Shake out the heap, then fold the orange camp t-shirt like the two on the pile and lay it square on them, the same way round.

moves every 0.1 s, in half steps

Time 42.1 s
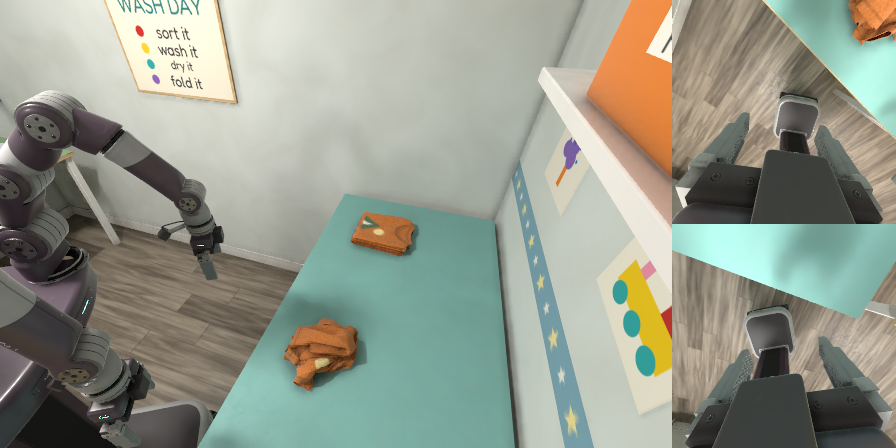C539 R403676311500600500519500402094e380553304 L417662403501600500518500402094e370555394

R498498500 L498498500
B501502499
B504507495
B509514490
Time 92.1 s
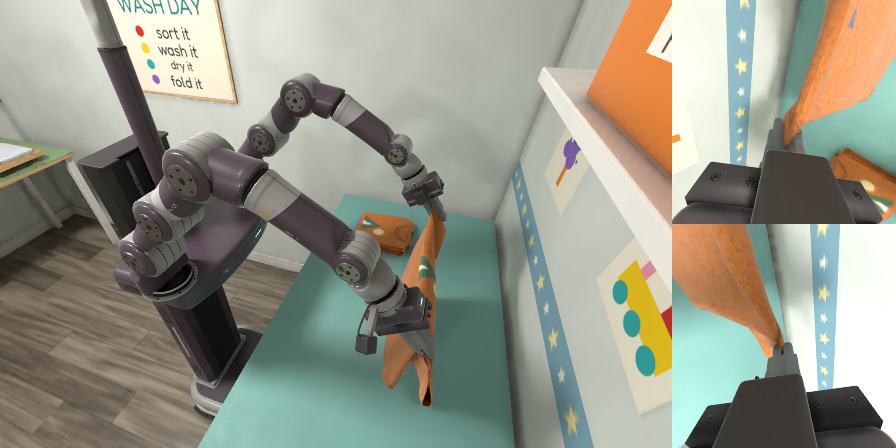C539 R546634319558579478575438476002e451559356 L579633416559579481426562525006e482559448

R548540485 L546540486
R531544491 L529544491
R510550497 L510552497
R490556503501500502500 L490558503501500502500
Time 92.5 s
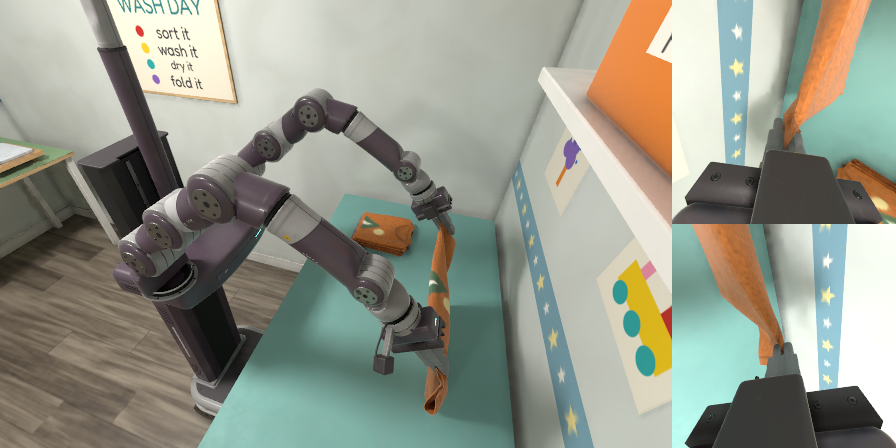C539 R552642317559578477574437476002e458567353 L584642414560578481426563525006e489567445

R469564509502500508500 L467564510502500508500
R455568516505500511500 L453568516503500511500
R447566518507500515500 L445566519505500515500
R443564519505500517500 L441564520506500519500
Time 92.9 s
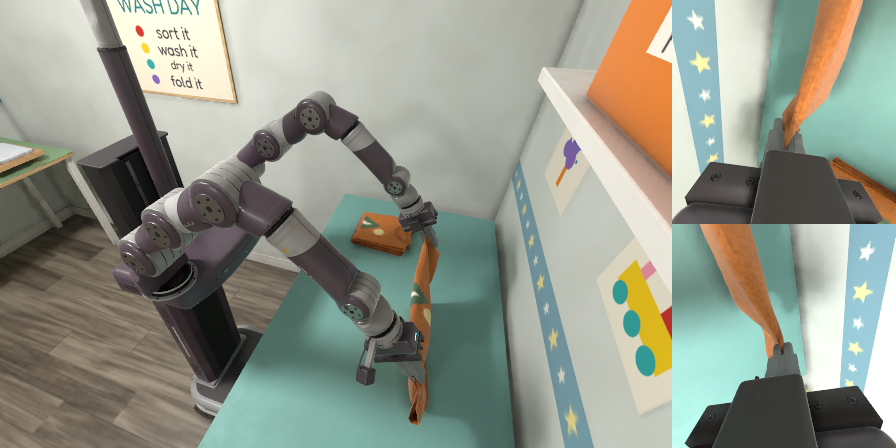C539 R544656320553582480578443474002e459569352 L576656417554582482422557526006e490569445

R441560520506500519500 L441558520506500519500
R439556521508500520500 L437558521506500519500
R437554521508500520500 L436554522506500519500
R436554522508500519500 L436554522506500521500
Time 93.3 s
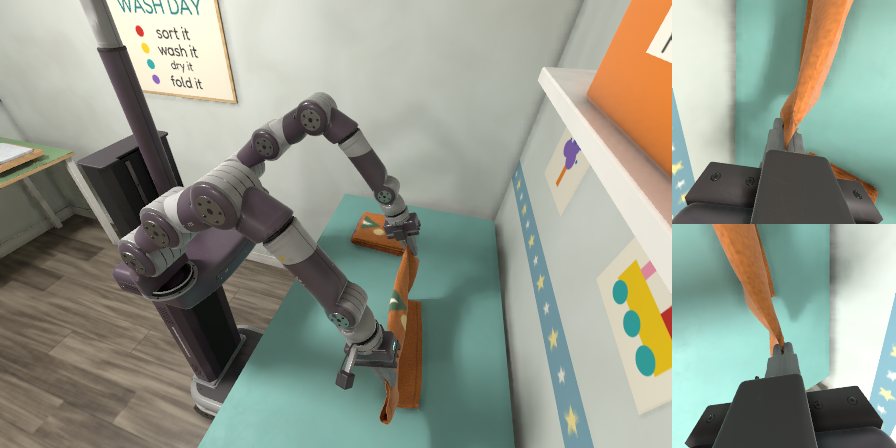C539 R532669324541590484585456472002e460570352 L564669421543589486415545528006e491570445

R436556524508500519500 L436554522506500521500
R438554523506500519500 L437554521506500519500
R438556523506500519500 L437554521505500517500
R439556521507500517500 L437556521505500517500
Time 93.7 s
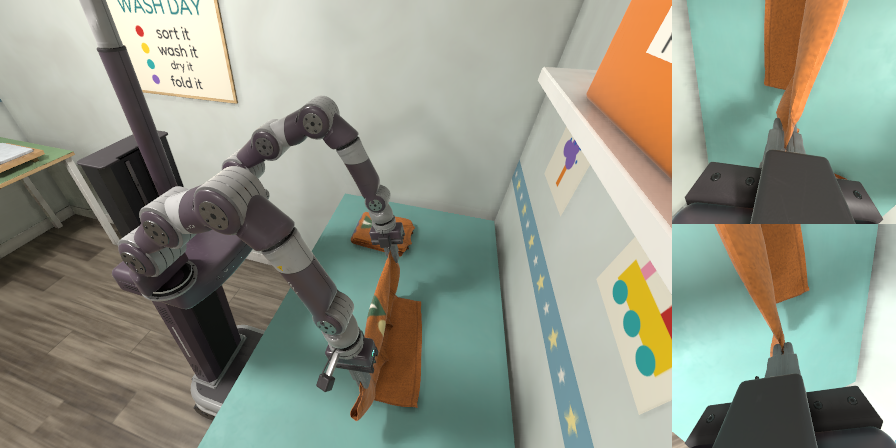C539 R517682329528595489590470470002e461572352 L549682426529595490410530530006e492572445

R439556521507500517500 L437556521507500517500
R439556521507500517500 L437554521508500519500
R439556521507500517500 L439552521505500517500
R439554521507500517500 L439554521505500517500
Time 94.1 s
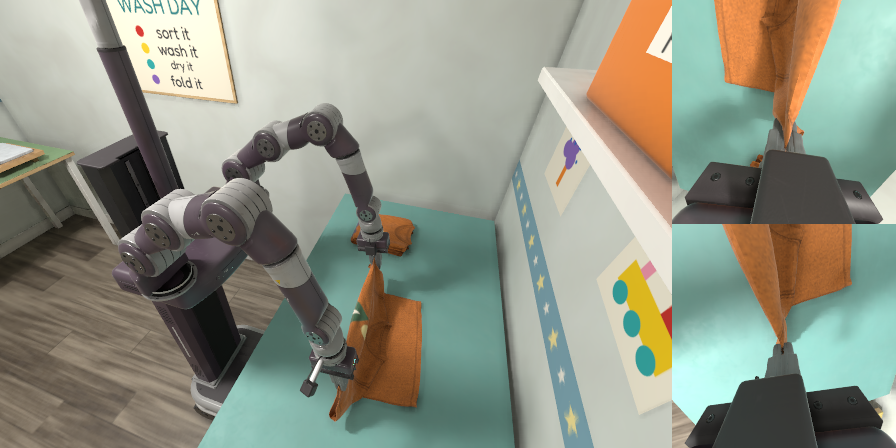C539 R505695333516598494593483468002e463576350 L537694430517598495407518531006e494576444

R440552522505500515500 L437554521505500515500
R440552522505500515500 L437552521504500513500
R438552523506500513500 L437550521503500511500
R436552522505500511500 L436550522503500511500
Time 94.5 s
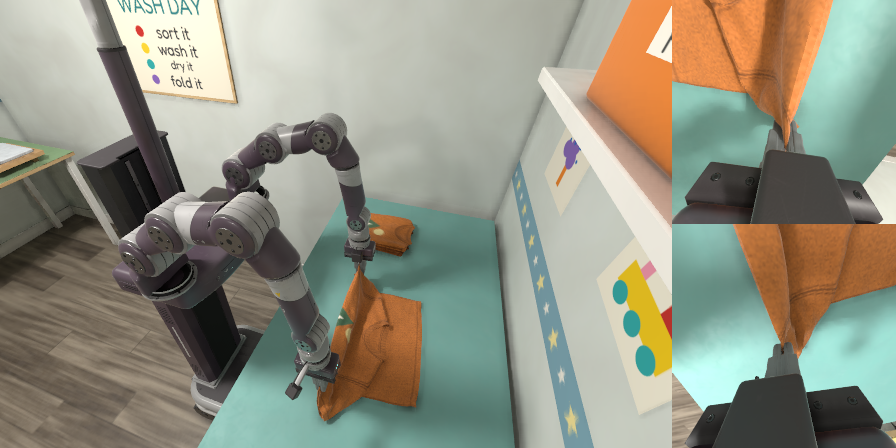C539 R492706338507600498594493468002e465582349 L524706434507600498405507532006e497582443

R437550521503500510500 L437548521503500510500
R437548521503500510500e518532490 L436546522503500510500e506520498
R440542522 L437542521502500508500
R444538521503500503500e497530497 L443536519502500506500e517530495
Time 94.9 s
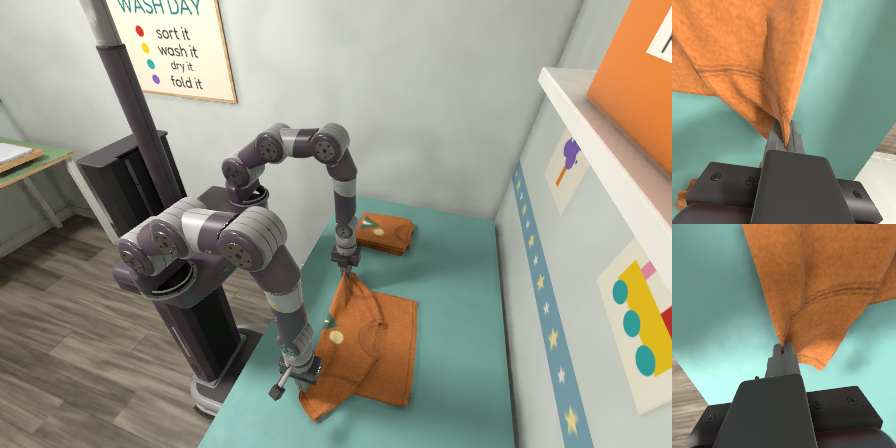C539 R480716342501600500595499468002e468588347 L512715438501600500405501532006e499588442

R453530516e482528503 L453528516e519524494
R464518513e476520505 L464520513e511510497
R479508506e484510503 L479510506e506510498
R490502503e495504497 Le501504498
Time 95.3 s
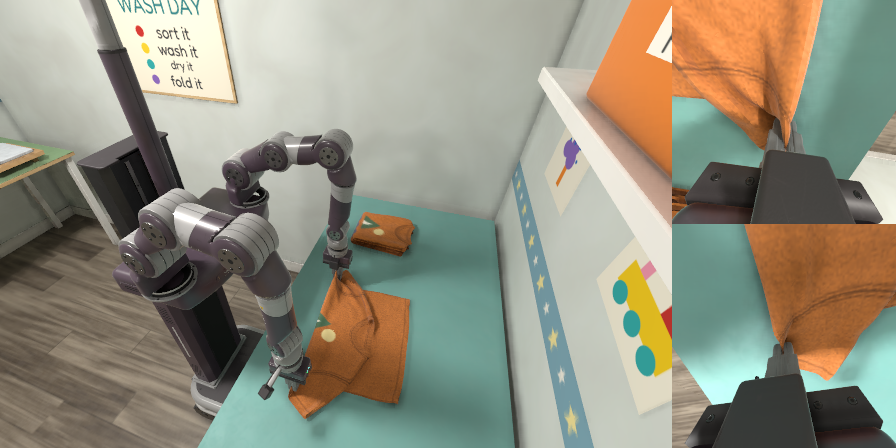C539 R474719344501600500595499468002e464593348 L505719440500600500405500532006e501592442

hold
hold
hold
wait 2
R498494501500500500529 L498494501500500500525
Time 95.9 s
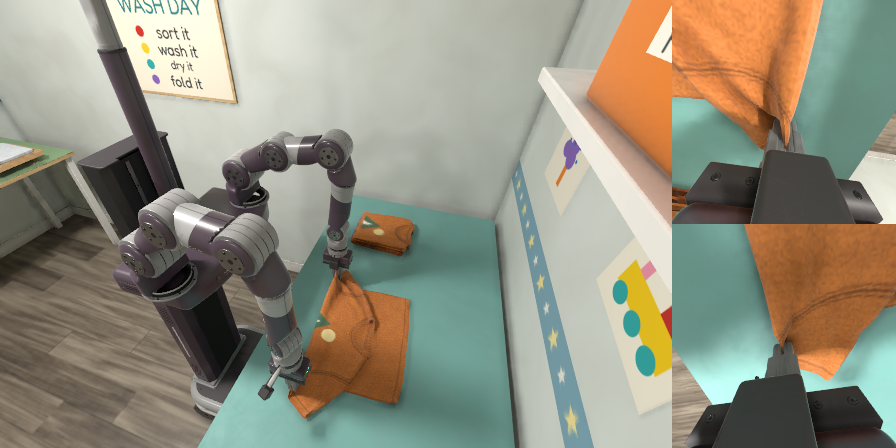C539 R474719344501600500595500468002e464593348 L505719440500600500405500532006e502592442

R496488501500500500537 L499486502500500500533
R496474501 L499474502
R496462499500500500507 L501462504500500500508
R498454499e503458497 L501454504e489478505
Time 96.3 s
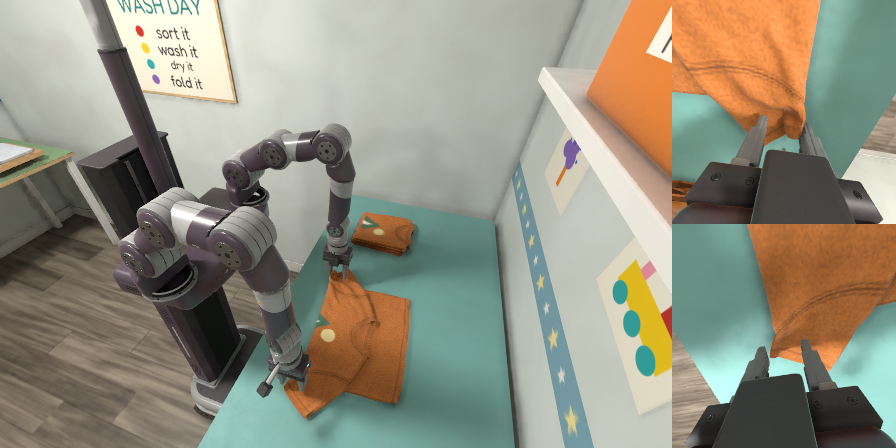C539 R474715344501600500595499468046e463588348 L506714441500600500405500532046e500588442

R499456496500500500503 L502454506500500500503
R505460494 L507458502
R508464493501500502503 L509464501500500500503
R518464490 L515464502
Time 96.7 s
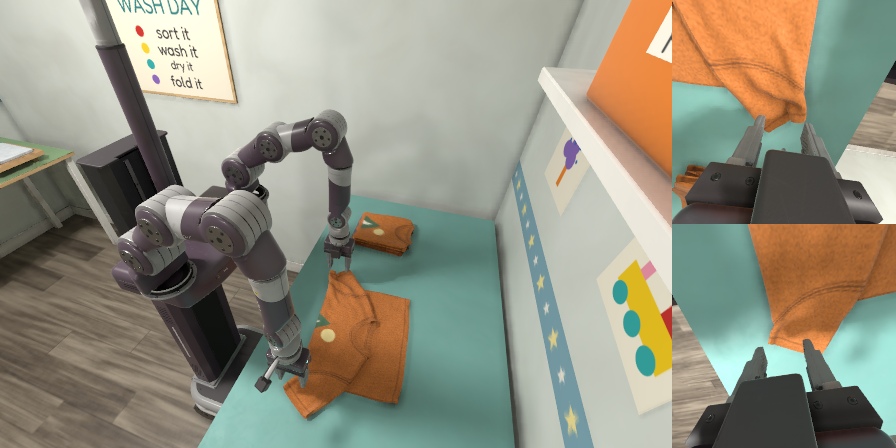C539 R475706343501600501595500468052e462580348 L507706441501600500405501532052e497579444

R526466488499498502503 L519466500501500502504
R533468486 L527468498
R541468483498500501503 L532470496
R547472482 L536474495
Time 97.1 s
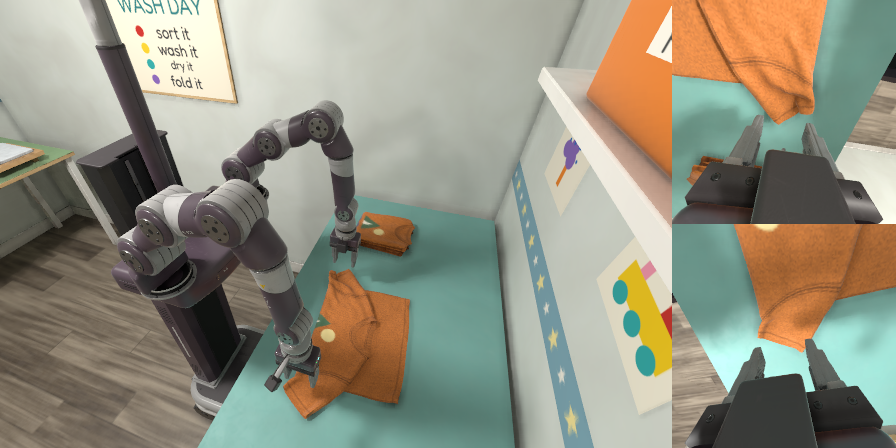C539 R481700340500600500595501469058e461576349 L512700441500600500405500532056e495575446

R547476482 L534478494500500500504
R539482484 L530484495
R529488487 L524488497
R519492492 L512492498
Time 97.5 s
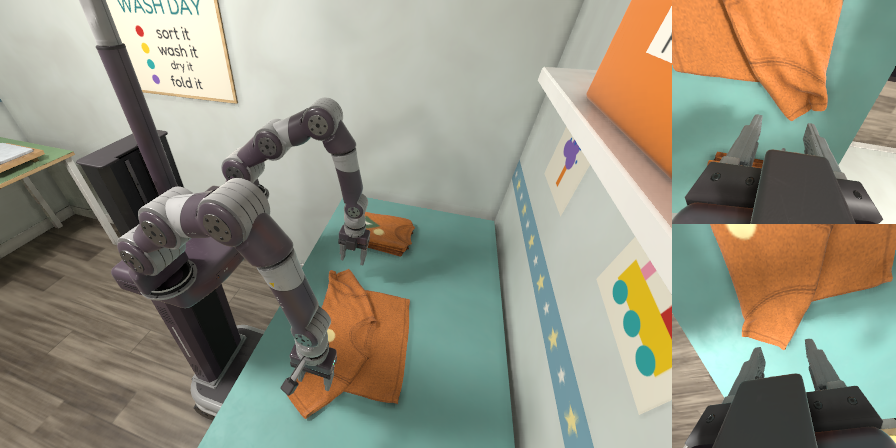C539 R491696336499600500595501468058e462576349 L519696440499600500405499532060e495573447

L504496499
hold
hold
R505508503500498500500 L502508499500498500500
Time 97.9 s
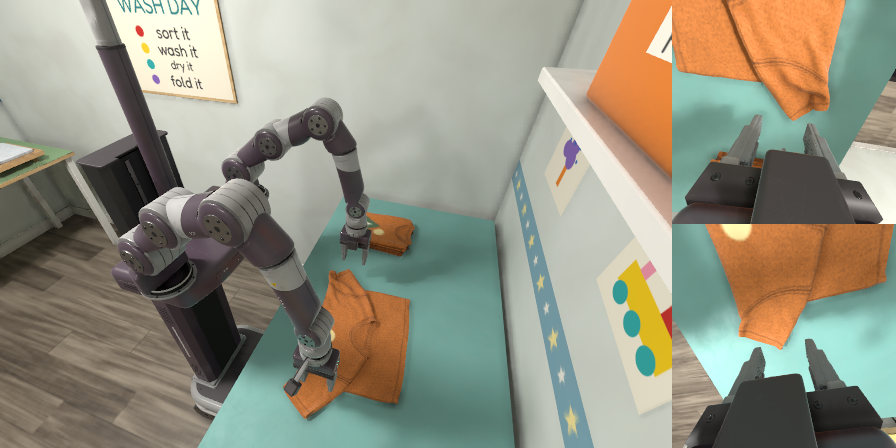C539 R492696336499600500595500468058e462576349 L520696440500600500405500532060e495573447

R512518505 L505518496
R518528505500496500500 L508528493500498500500
R523536506 L510536491499496498497
R523542508501496498500 L510544491499496498500
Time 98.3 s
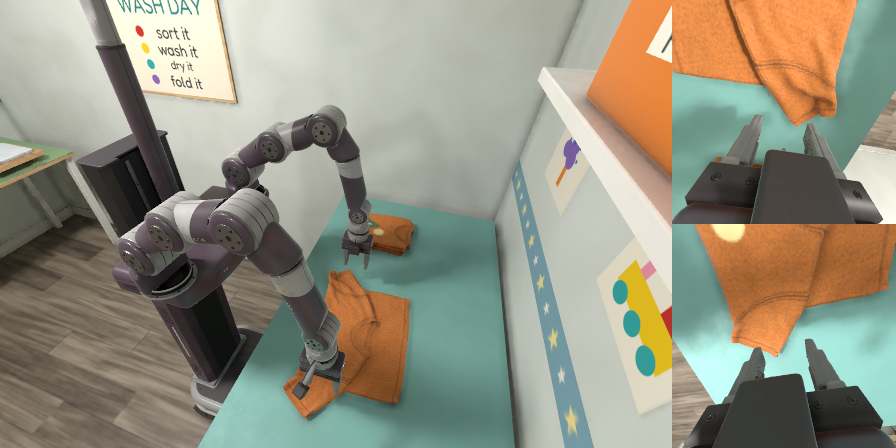C539 R496701337499600500596501470058e466582349 L522701438499600500405499530057e498579445

R521546508501496498500 L510546491499496498500
R519548507499496498500 L508548491499496498500
R516550505499496498500 L506548494499496498500
R511548503 L505548494
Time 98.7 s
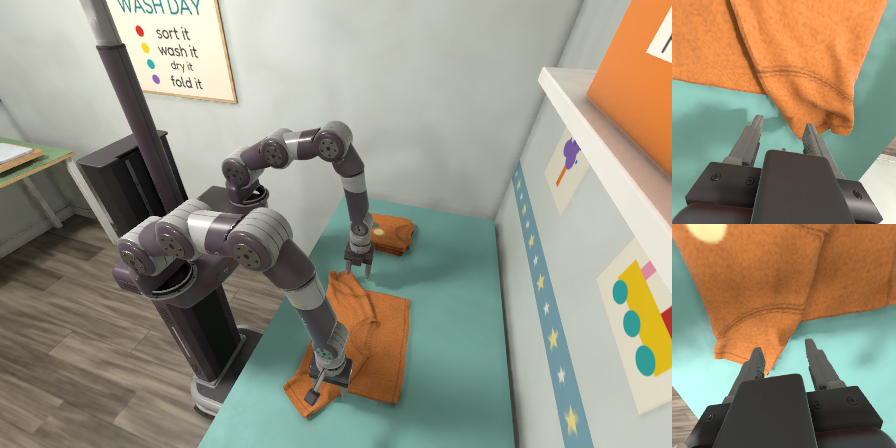C539 R500712338500600500596501473058e471591349 L524712436500600500404500527057e502588443

R507544502 L501546498
R505536503 L499536498
R503526503 L499524498
R501512502 L498512501
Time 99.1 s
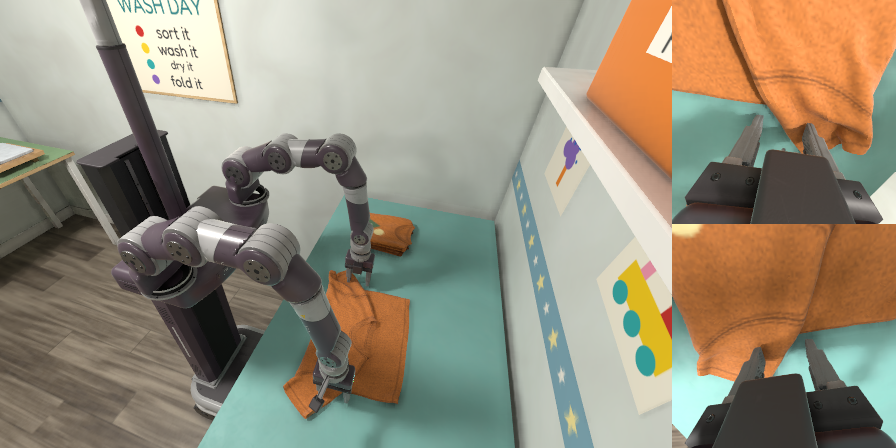C539 R501720338500600501596500474058e473599349 L525720436500600500404500527057e504596442

R498502501 L498504501
hold
hold
hold
R498500501
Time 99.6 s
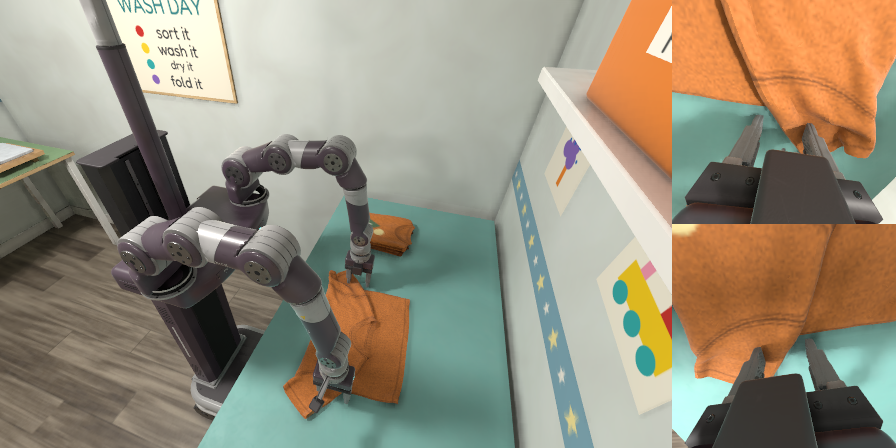C539 R501721338500600500596500474058e473600349 L524721436500600500404500527057e504597442

R498502501 L498500501
R498502501
R498502501 L498502501
R498502501
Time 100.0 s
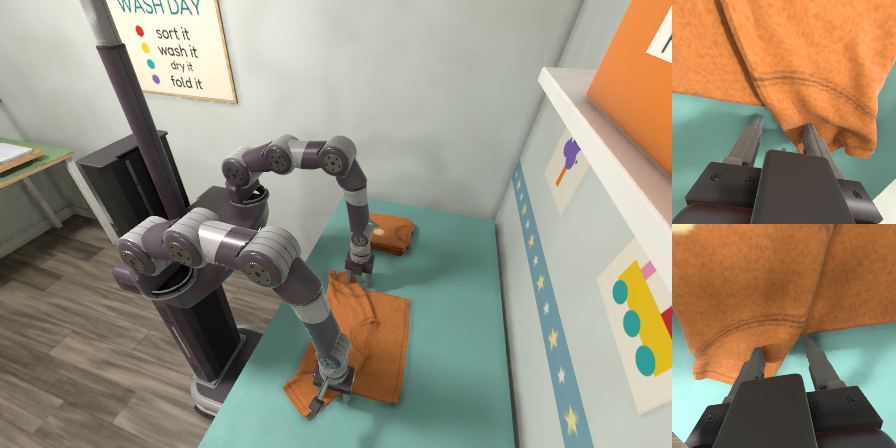C539 R501721338500600500596500474058e473600348 L524721436500600500404500527057e504597442

R498502501
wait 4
R500500500
hold
R498502501
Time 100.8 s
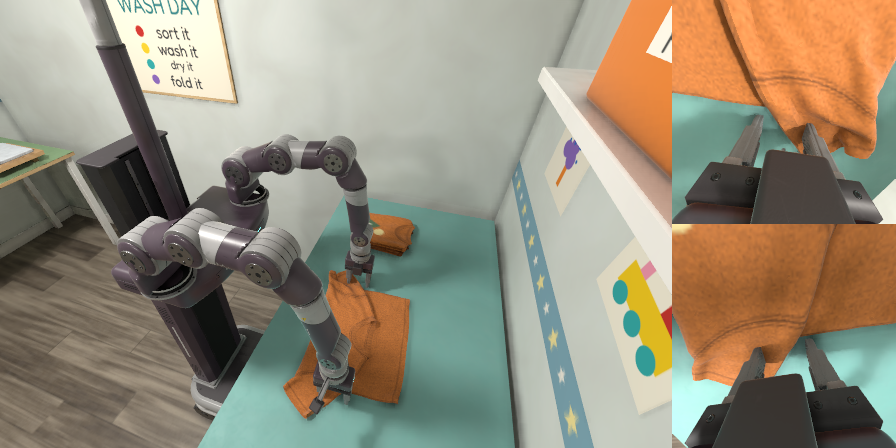C539 R501722338500600500596500473058e473601348 L524721436500600500404500527057e504597442

L498502501
R498500501500500500490 L498502501500500500491
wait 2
R500502500
L500500500
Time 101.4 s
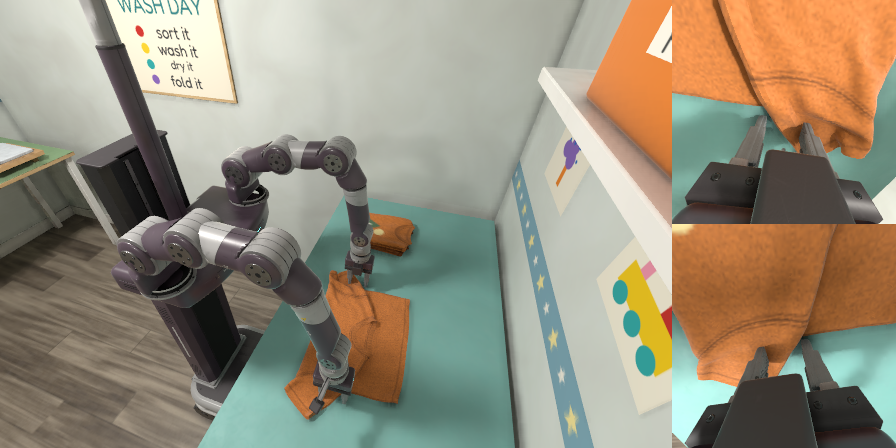C539 R501722338500600501596500473049e473601348 L524721436500600500404500527048e504597442

R500502500499500498497
R500502500499500498496
hold
R498502501500500500493 L500502500499498498490
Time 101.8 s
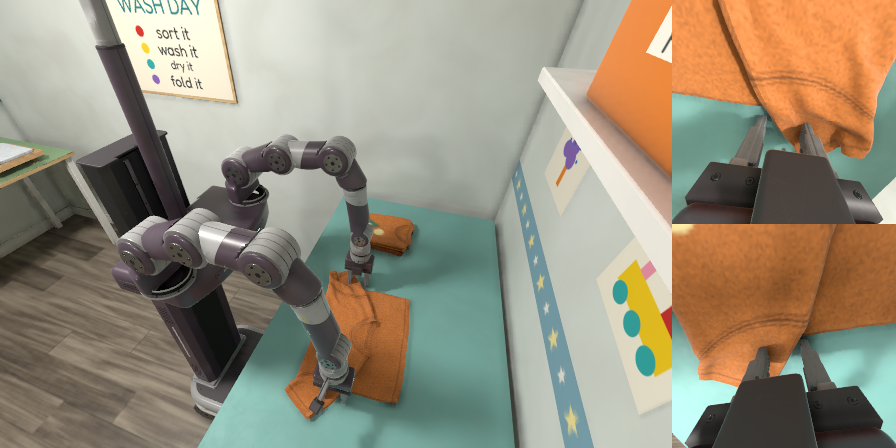C539 R501722338500600501596500474045e473601348 L524721436500600500404500527048e504597442

hold
L500500500
hold
R500502500499500498490 L500500500500500500490
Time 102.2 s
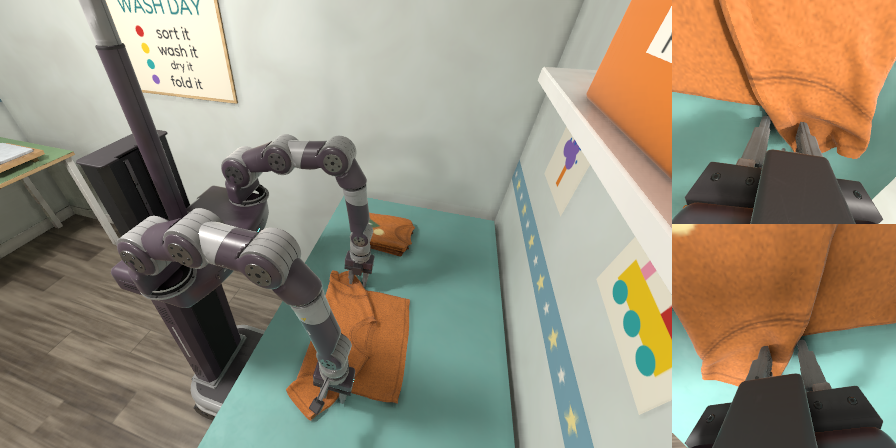C539 R501722338500600501596501474038e473601348 L524721436500600500403500526039e504597442

hold
L500502500
hold
R498502501500500500490 L500500500499500498490
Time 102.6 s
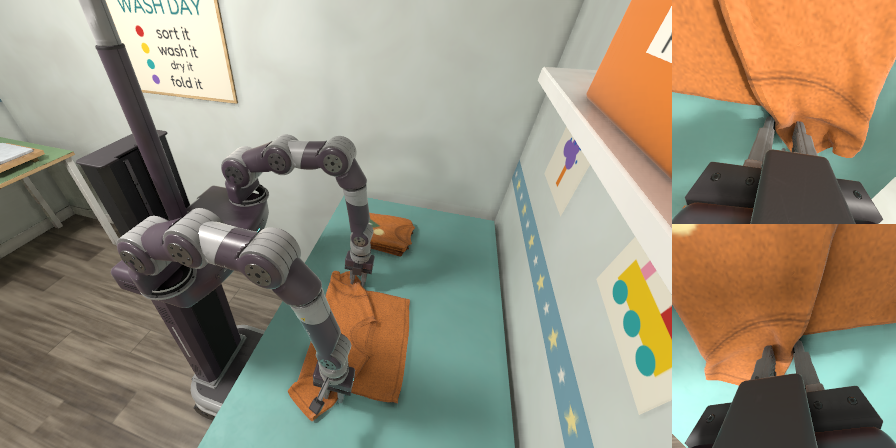C539 R501722338500600501596500474028e473601348 L524721436500600500403500526029e504597442

hold
L500502500
hold
R500502500499500498491 L500500500500502500490
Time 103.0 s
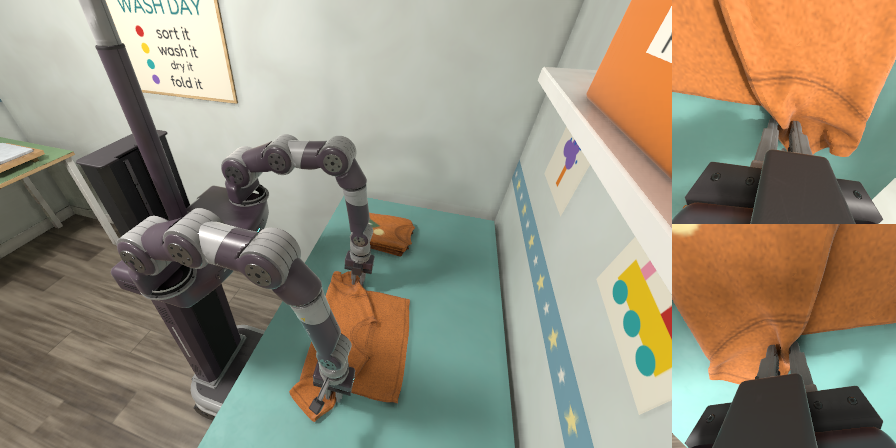C539 R501722338500600501596500474019e473601348 L524721436500600500403500526019e504597442

hold
R498504501 L500502500
hold
R498502501500500500495 L500502500499498498495
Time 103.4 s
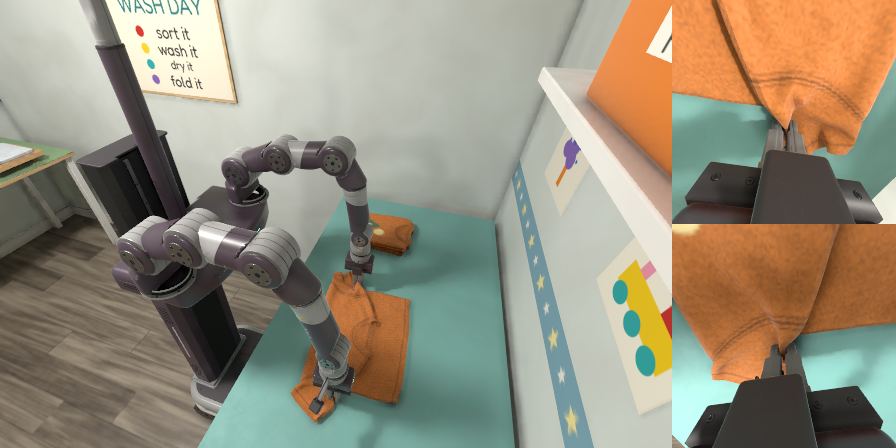C539 R501722338500600501596500474010e473601348 L524721436500600500404500527009e504597442

R500502500500500500495
L500500500
hold
L500502500
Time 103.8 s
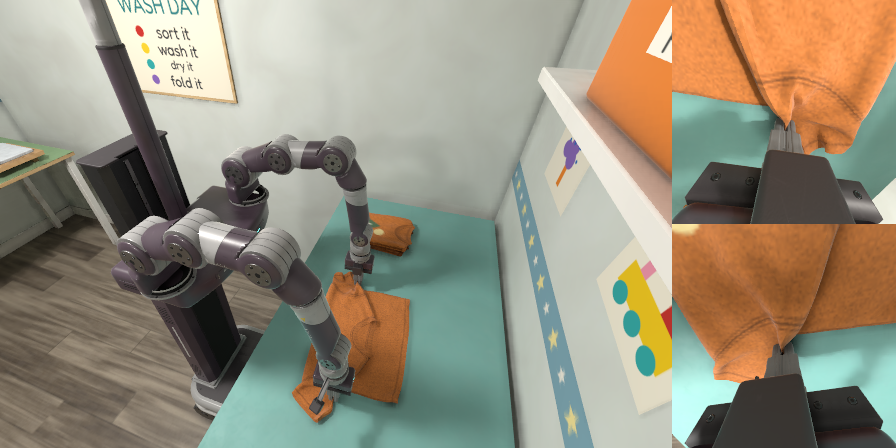C539 R501722338500600501596500474003e473601348 L524721436500600500403500526003e504597442

L500502500500500500490
hold
hold
hold
R498504501 L500500500
hold
R498502501 L500502500
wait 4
L500500500
hold
L500502500
hold
hold
hold
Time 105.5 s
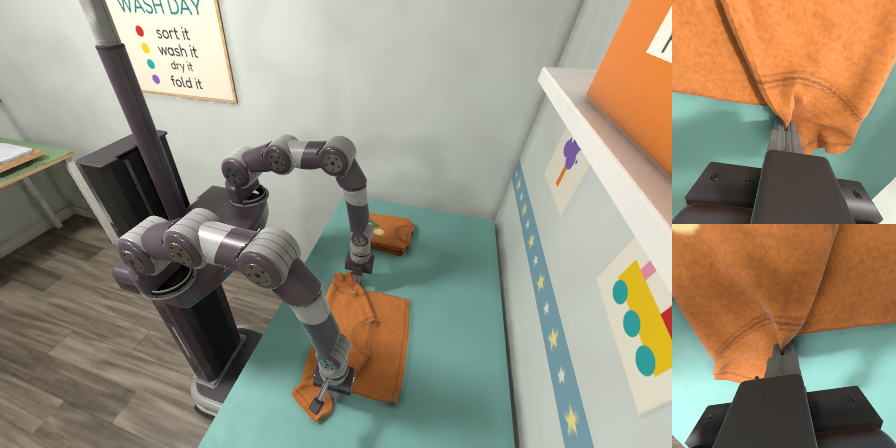C539 R501722338500600501596500474003e473601348 L524721436500600500403500526003e504597442

hold
hold
R498504501
hold
R498502501 L500500500
hold
L500502500
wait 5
R498504501
L500500500
R498502501
L500502500
hold
hold
hold
hold
L500500500
R498504501
hold
R498502501 L500502500
hold
hold
hold
L500500500
hold
hold
R498504501
hold
hold
R498488501 L498490501
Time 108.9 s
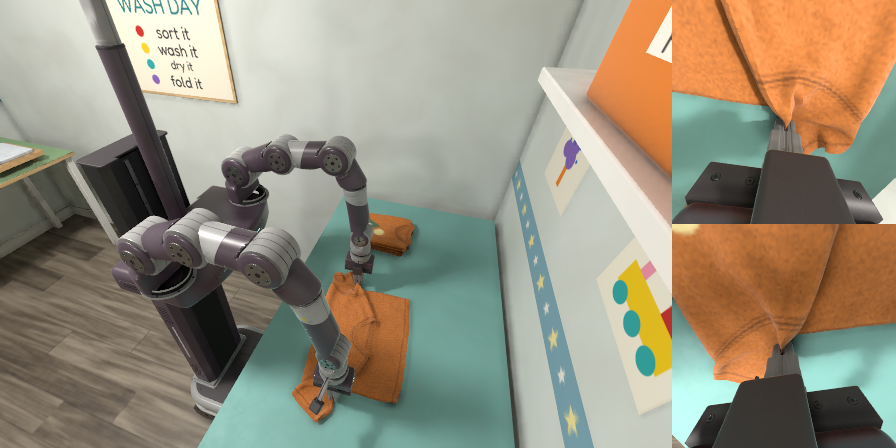C539 R501722338500600501596500474003e473601348 L524721436500600500403500526003e504597442

R494472502498500501500 L496476501
R490454501 L492462502500502500500
R482444503 L487452504
R475442506 L481450506
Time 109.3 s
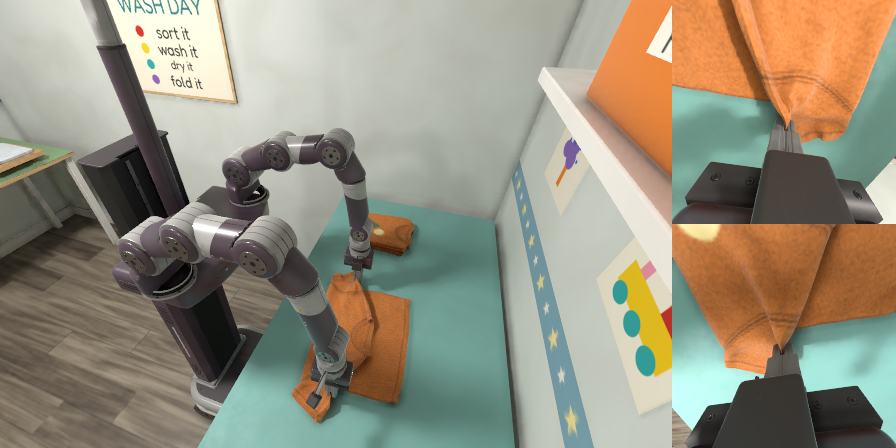C539 R500714339500600500596500474003e471593349 L523714436500600500404500527003e502590442

R467446508 L473452508
R455452511 L462454514500500500500
R444456515 L451458517
R434462518 L441462520
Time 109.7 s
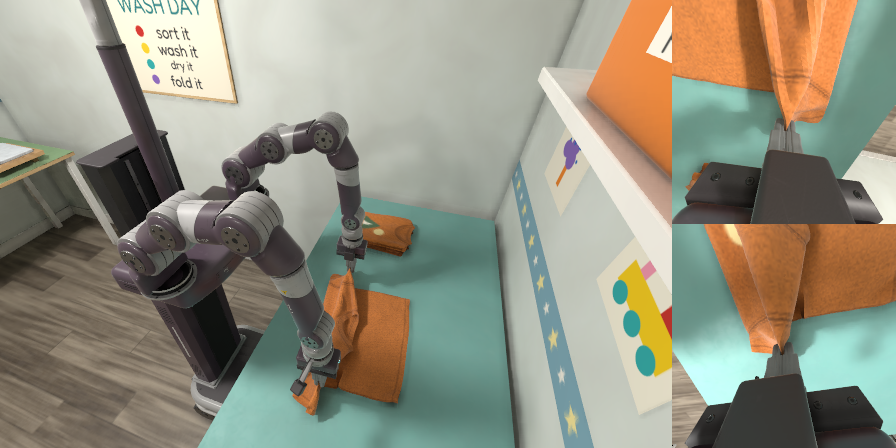C539 R491704341501600500596499474003e466581350 L516705438501600500404501527003e497580444

R429468520 L435466520
R426478518 L433476520
R428488518 L435488520
R431500519 L437500521
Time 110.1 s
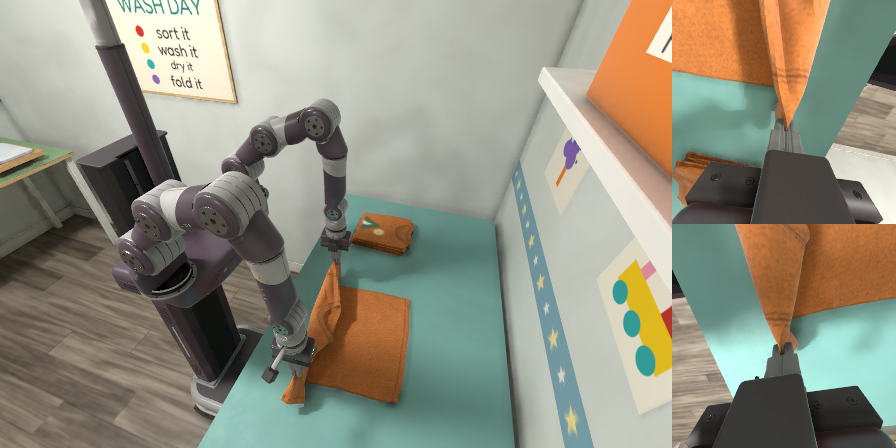C539 R476699345501600500596499474003e460573351 L502700442501600500404501527003e493573445

R431508519 L437508521
R429516520 L437514521
R429522520 L437520519
R432526518 L439524519
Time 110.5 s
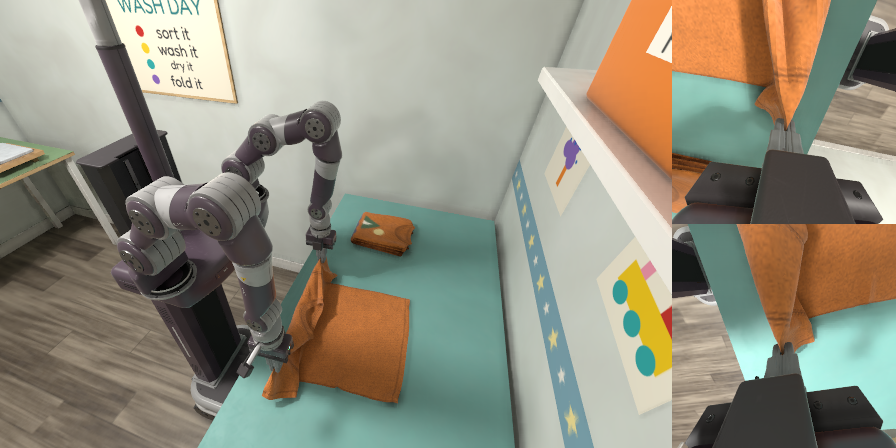C539 R462702349500600500596500474003e458575350 L490703447500600500404500527003e493576445

R436528517 L443526517
R442534516 L450530515
R449540511 L454534514
R455548510 L460540512
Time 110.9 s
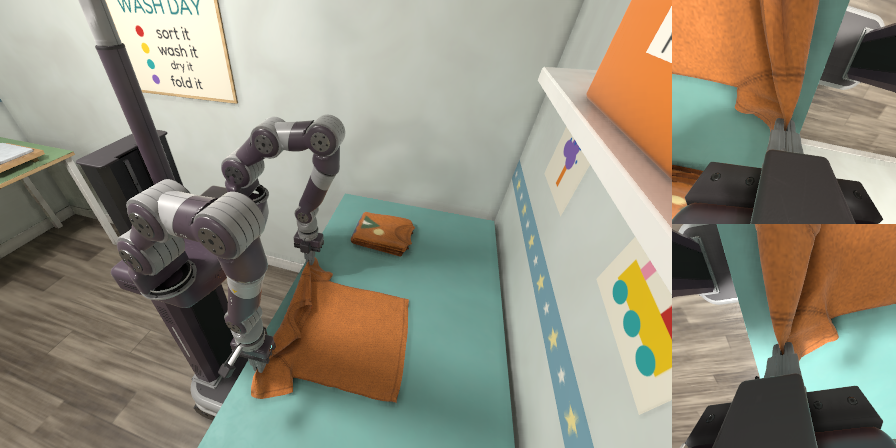C539 R450709352500600500596500474003e460583347 L479710450500600500404500527003e497585444

R463550509 L466542510
R473542508 L475538508
R479532506 L481530508
R489516503
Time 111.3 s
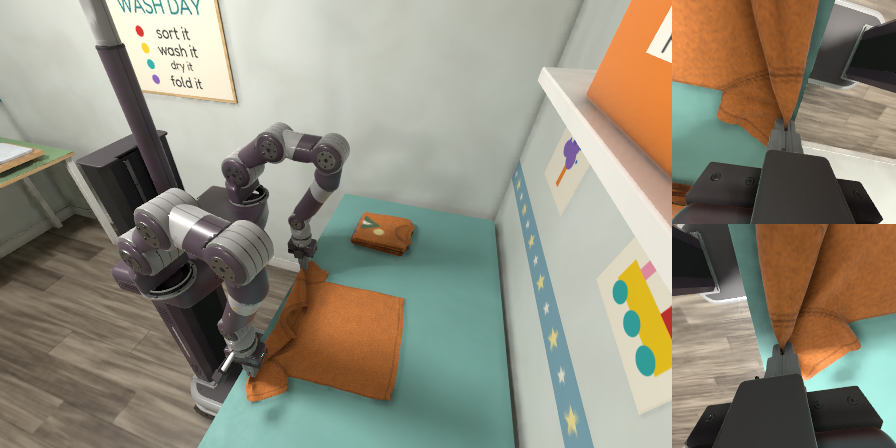C539 R444718353500600500596500474003e462594344 L474718451500600500404500527003e500597443

R494504502 L496504501
hold
hold
hold
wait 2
